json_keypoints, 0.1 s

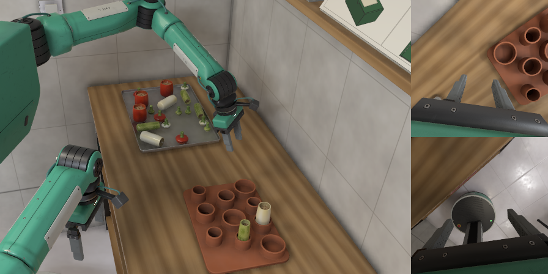R 397 -150 1041, 0 0 -100, 0 -100 0, 110. L 661 369 995, 25 7 -97, -31 -94 -15, 51. Base. Camera 767 -844 1854, -13 81 -57, 98 19 5
{"right": {"points": [396.9, -150.0, 1161.3, 396.8, -85.1, 1041.3, 396.8, -215.1, 1041.3]}, "left": {"points": [630.9, 360.8, 1110.8, 649.9, 335.3, 989.7, 672.2, 402.1, 1000.1]}, "base": [0.0, 0.0, 0.000]}

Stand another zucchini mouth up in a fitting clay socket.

{"right": {"points": [396.7, -150.3, 1159.7, 396.4, -85.3, 1039.8, 396.4, -215.3, 1039.7]}, "left": {"points": [613.5, 410.4, 1096.7, 610.9, 397.9, 972.2, 641.3, 460.8, 985.6]}, "base": [0.1, -0.1, 0.000]}
